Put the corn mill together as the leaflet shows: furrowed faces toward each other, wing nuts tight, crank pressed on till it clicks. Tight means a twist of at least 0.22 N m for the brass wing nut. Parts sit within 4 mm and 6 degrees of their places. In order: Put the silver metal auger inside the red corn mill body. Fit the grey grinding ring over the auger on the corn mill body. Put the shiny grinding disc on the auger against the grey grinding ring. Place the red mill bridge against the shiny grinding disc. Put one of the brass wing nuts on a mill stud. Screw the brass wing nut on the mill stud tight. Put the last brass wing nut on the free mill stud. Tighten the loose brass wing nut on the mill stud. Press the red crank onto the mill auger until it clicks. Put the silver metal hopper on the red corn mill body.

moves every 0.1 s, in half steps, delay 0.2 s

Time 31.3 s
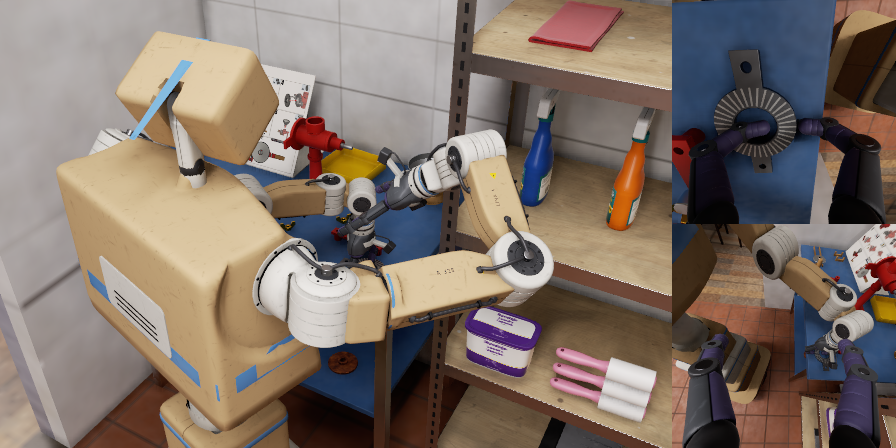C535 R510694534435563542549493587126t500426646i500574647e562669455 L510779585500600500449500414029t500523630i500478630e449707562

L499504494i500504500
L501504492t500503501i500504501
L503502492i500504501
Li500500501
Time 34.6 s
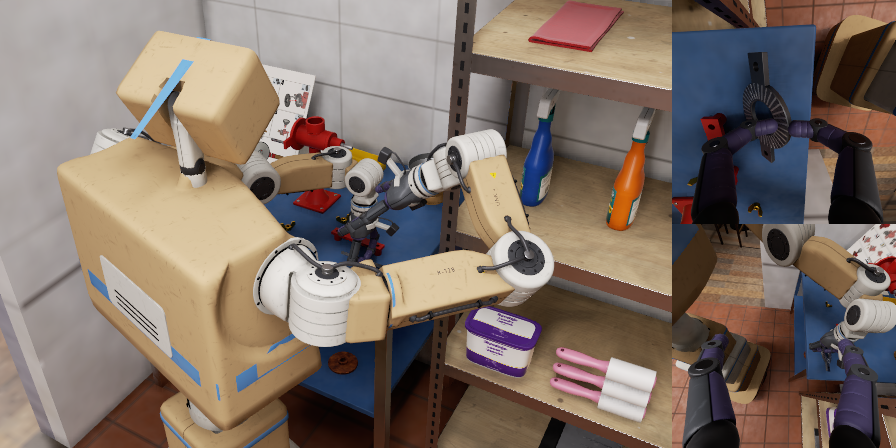C535 R510694534435563542549493587126t500426646i500574647e562669455 L511766584500600500449500414010t500512626i500486633e453696567

L516478480501526492500e515472494
L538466462500550484500e510494487
L554464446502568478500e510502481
L561468436507578475500e511506477
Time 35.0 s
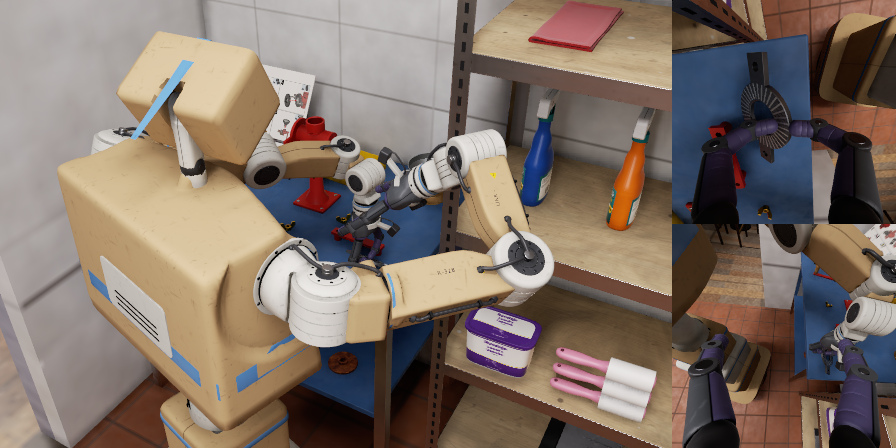C535 R510694534435563542549493587126t500426646i500574647e562669455 L515764581504600500438502421010t500513627i500486633e456686568

L553474438509580475500t500493500i500527471e504514482
L547478443513584473500
L529482459517580472500
L513484469521580472500
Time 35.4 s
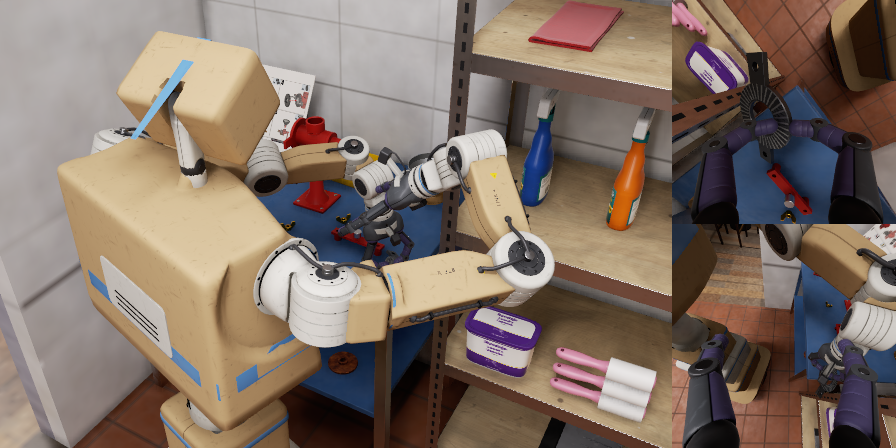C535 R510694534435563542549493587126t500426646i500574647e562669455 L528758568521598498407519469011t500513627i500486633e458688564

L498484480523578472500i500527470
L485484488527578471500
L470484501531578471500
L456484511536576470500
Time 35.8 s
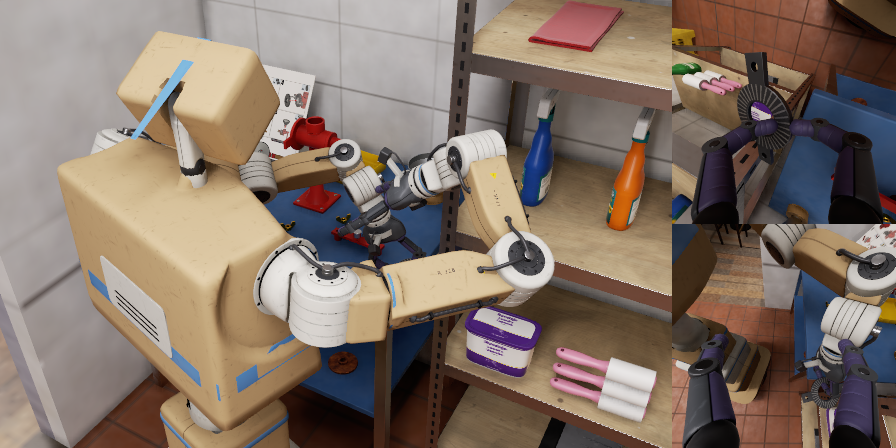C535 R510694534435563542549493587126t500426646i500574647e562669455 L532755562539592496413538531011t500514628i500486632e452697567

L443482522538572470500e407532562
L430482532542570470500
L416478545544566471500i500527469
L401476555548564469500
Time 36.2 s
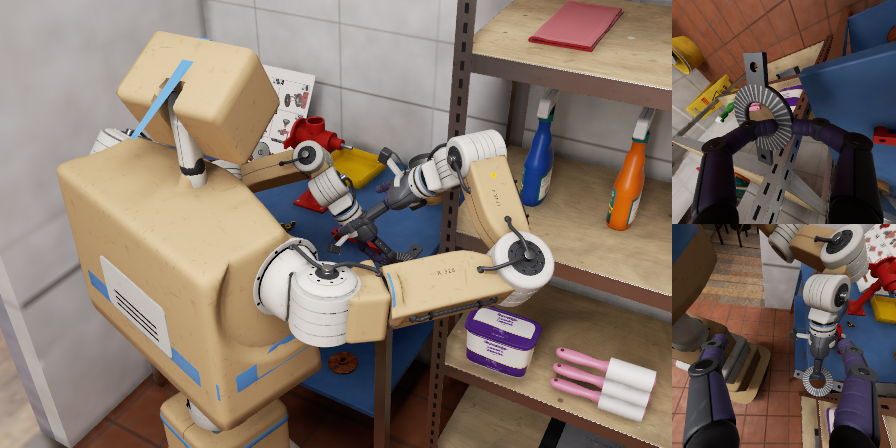C535 R510694534435563542549493587126t500426646i500574647e562669455 L522752565556583494455537581012t500515629i500486632e435706578

L394476563548560469500t500488496i500527471
L392476568547554471500
L391474572547548473500t500485493i500525475
L387474572547546475500
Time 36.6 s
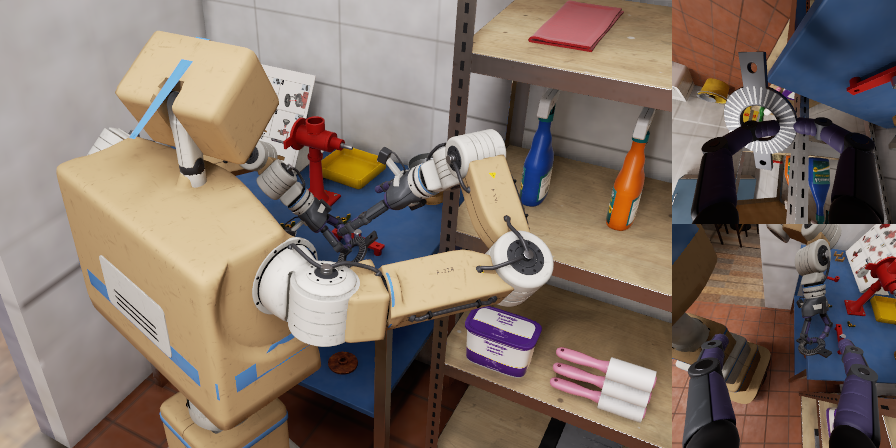C535 R510694534435563542549493587126t500426646i500574647e562669455 L501748577569572492504508600014t500519632i500488629e404709590

L389474572545540475500
L394476571543536477500
L393476573545534479500
L393476573543532479500t500484491i500525476
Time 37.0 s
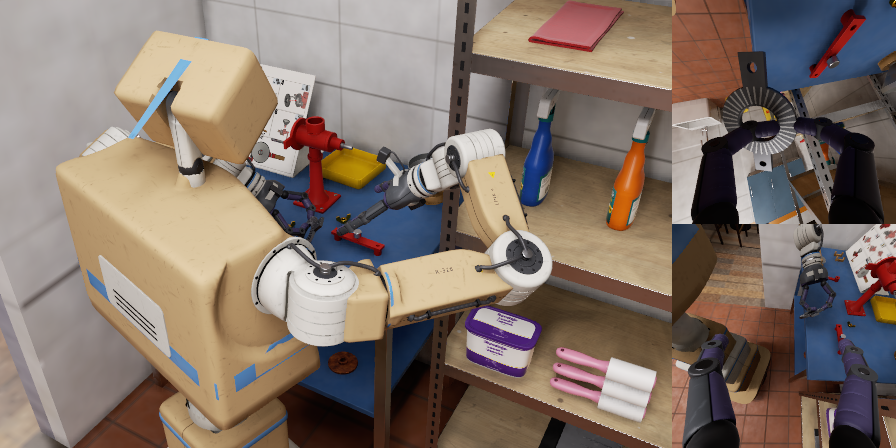C535 R510694534435563542549493587126t500426646i500574647e562669455 L478743593579561491533470590014t500519632i500488629e371698592

L396476571541528478500
L393476573543526479500
L395474573543524479500
L397472571543524479500
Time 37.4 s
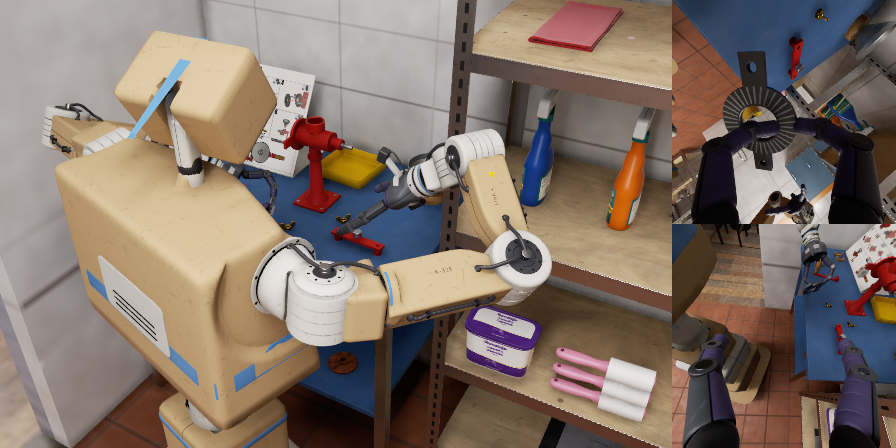C535 R510694534435563542549493587126t500426646i500574647e562669455 L455738610585551490544439565014t500518631i500488629e352677590

L404472570540522480500
L412474565538518482500
L425476556534514482500i500524477
L436478547532514483500
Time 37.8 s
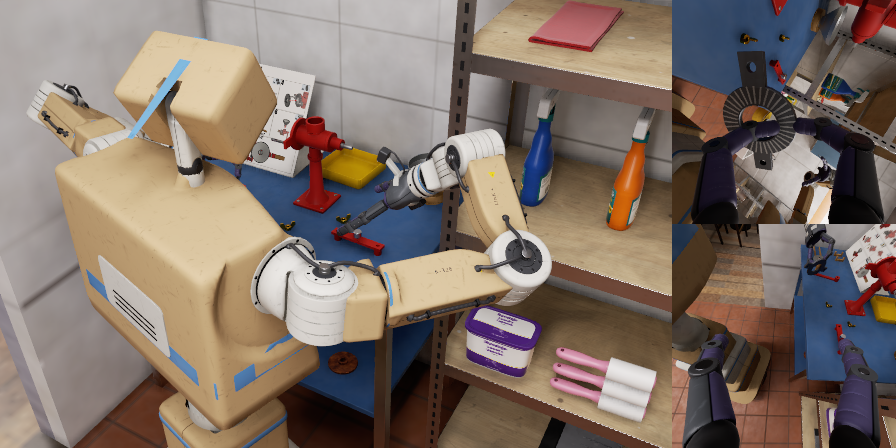C535 R510694534435563542549493587126t500426646i500574647e562669455 L433733626590542489543417535013t500518631i500488629e350665589

L452480537528512485500
L467480528526508487500
L475482521521506488500
L484484514517506490500
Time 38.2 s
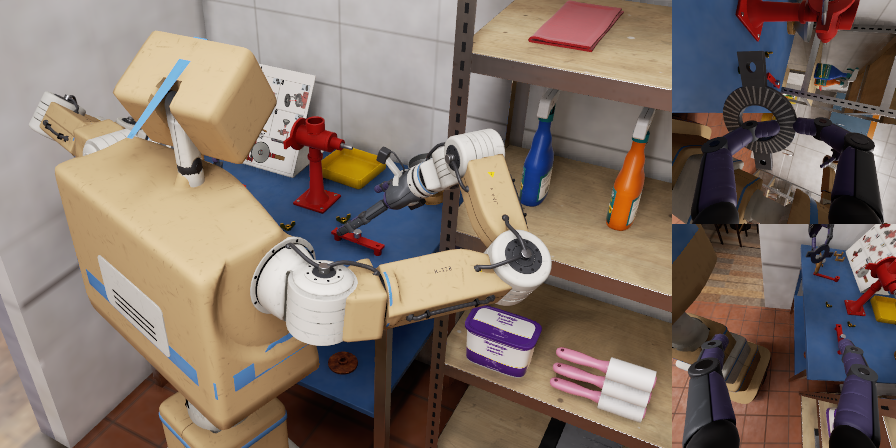C535 R510694534435563542549493587126t500426646i500574647e562669454 L420729637593534488535407509013t500518631i500488629e350671589

L491488505511502495500
L498492498504500498500t500484491i500524478
hold
hold
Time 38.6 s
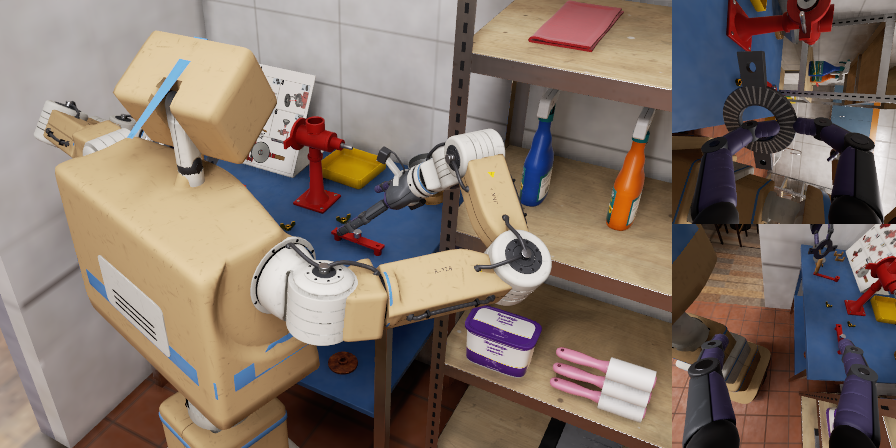C535 R510694534435563542549493587126t500426646i500574647e562669454 L417727640595530489530405498014t500518631i500488629e351675589

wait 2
L499494492
L499494490
L501492490i500525479
hold
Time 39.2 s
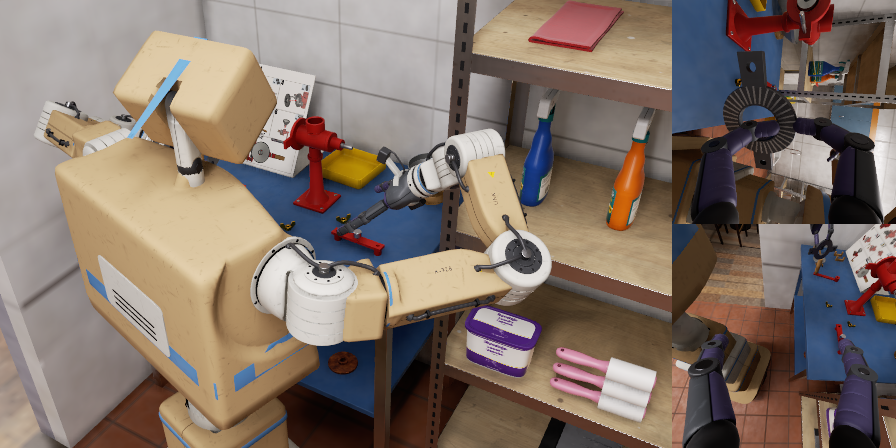C535 R510694534435563542549493587126t500426646i500574647e562669454 L417727640595530489530405498014t500518631i500488629e351675589

L499494494
hold
hold
B500506493
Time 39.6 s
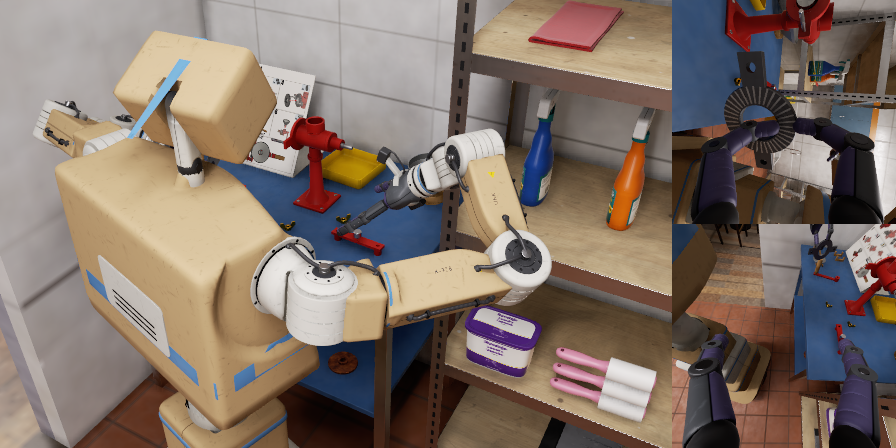C535 R510694534435563542549493587126t500426646i500574647e562669454 L418727640595530489530405498014t500518631i500487629e350675588

B501518482
B502530470
B502540459
B503550449
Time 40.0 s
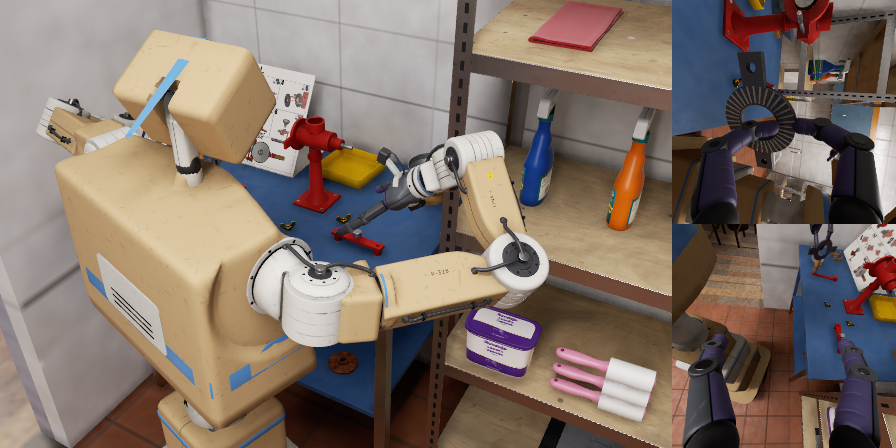C535 R509694534436563544552493585126t500426646i500574647e559669454 L420726642594530486530405497013t500517631i500487629e351675593

B504555445
B504559441
B504559439
B504556443
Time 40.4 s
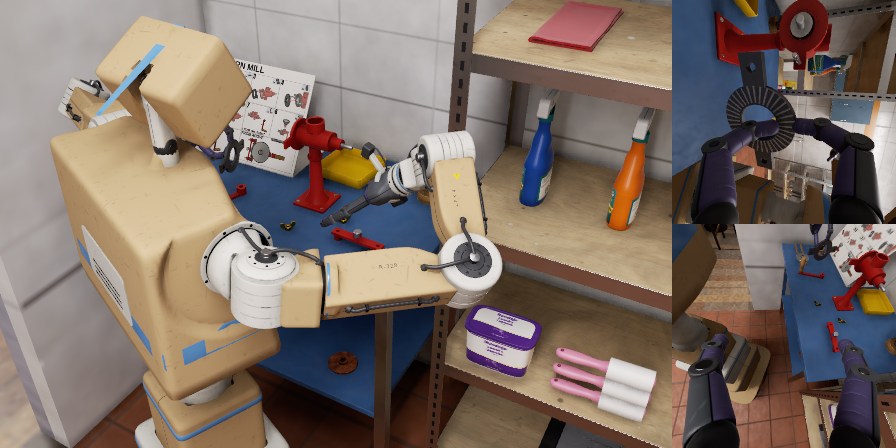C535 R503694541443563552563493577126t500426646i500574647e542669454 L430727660592530473529405493013t500517630i500487629e356675621

B504551448
B503542457
B501533467
B500521479
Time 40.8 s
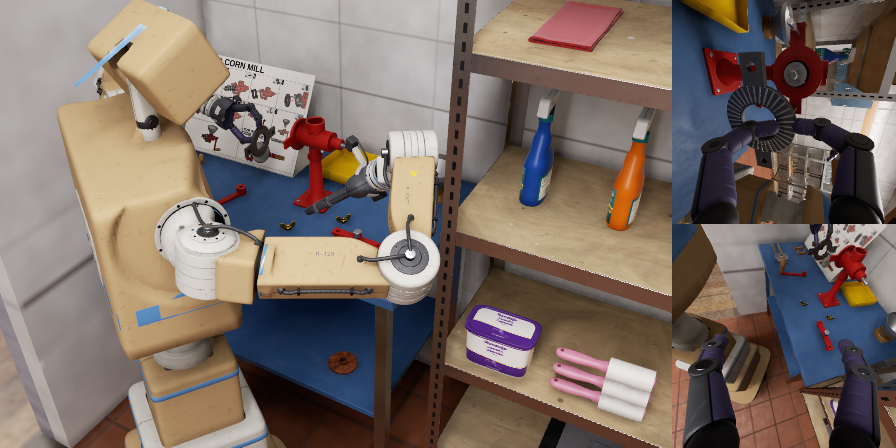C535 R498694549453563561575493565126t500426646i500574647e522669455 L447727679586530457527404488013t500517630i500487630e367675653

hold
hold
L497492490 B500500500
L503494494
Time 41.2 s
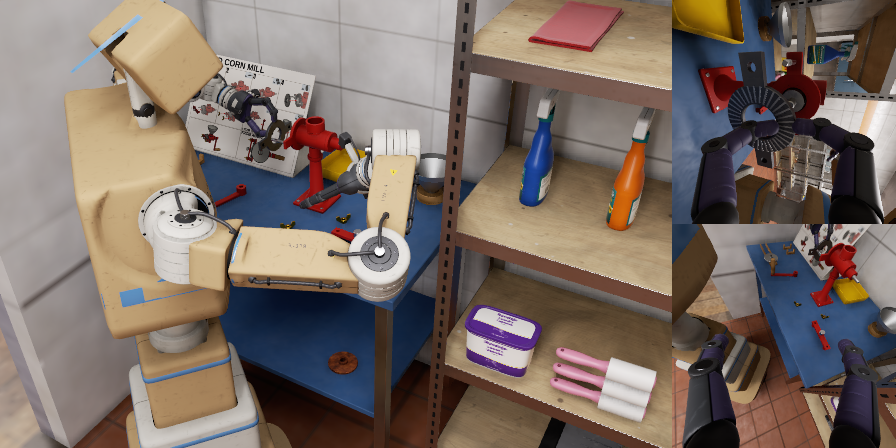C535 R497694552457563565580493560126t500426646i500574647e513669456 L454727685582530452526405486013t500517630i500487630e372674665

L511496495
L511492493500502500500
L505492491
L501492492
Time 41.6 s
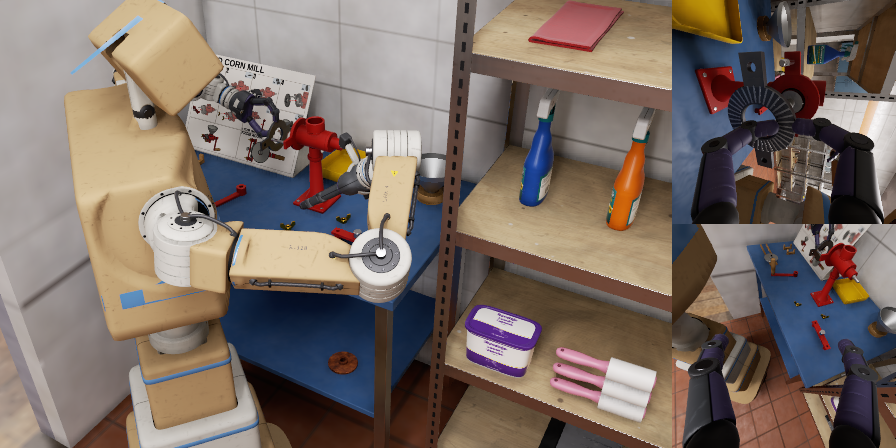C535 R497694552457563565580493560126t500426646i500574647e513669457 L456727684582530452526405486013t500517630i500487630e373675665

hold
hold
hold
L499484492502498502500
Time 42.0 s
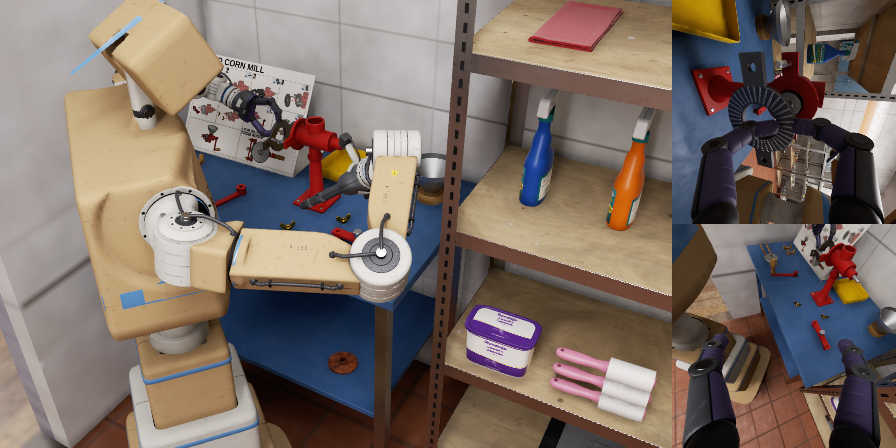C535 R497694551457563565580493560126t500426646i500574647e513669457 L457726684582530451526405486013t500516630i500487630e373675665

L503472490
L505470491502498502500
L505472491504496502500
L505480491502498500500
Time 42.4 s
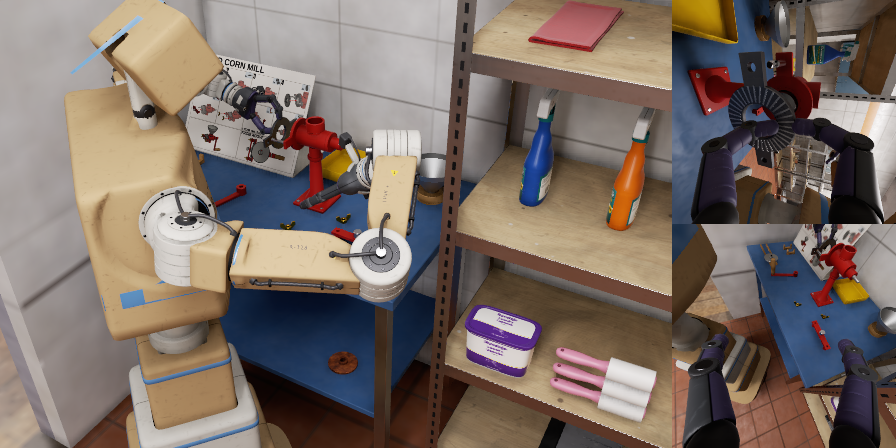C535 R497694551457563565580493560126t500426646i500574647e513669457 L458723683582531452528405485013t500516630i500487630e372672665

L503488490
L503494492
L501496492
L501492492
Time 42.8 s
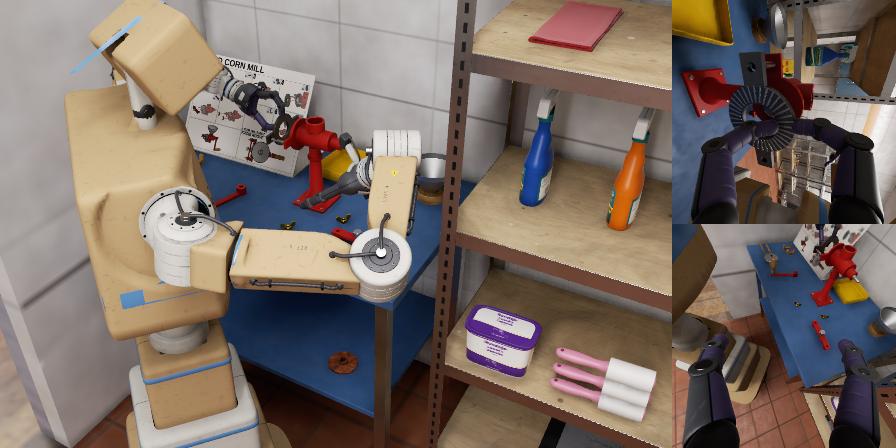C535 R497694551457563565580493560126t500426646i500574647e513669457 L460721682582532453528405485013t500516630i500487630e372668665

hold
L497494494
hold
L497496494
